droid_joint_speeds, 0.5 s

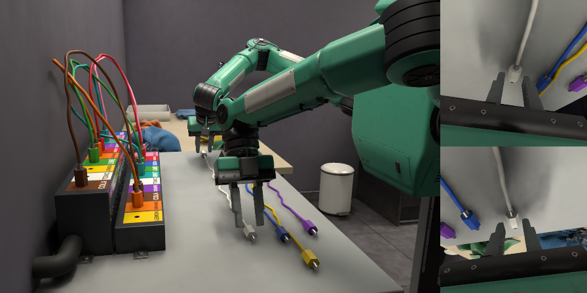R joints 119 43 -127 106 -90 93 -35, 572 -343 31, 1 -48 -88, 100 2 0, 29. L joints 118 31 -124 105 -82 93 -23, 560 238 32, -1 47 -88, -100 -2 0, 29. Torso joints 521. Base. Camera 727 880 335, -16 -96 -23, -99 17 0

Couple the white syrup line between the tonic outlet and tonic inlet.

[-0.03, -0.01, -0.01, 0.00, -0.03, -0.03, 0.02, 0.73, -0.03, -0.01, -0.01, 0.01, -0.03, -0.03, 0.02, 0.73, -0.002, 0.000, 0.000, 0.000]
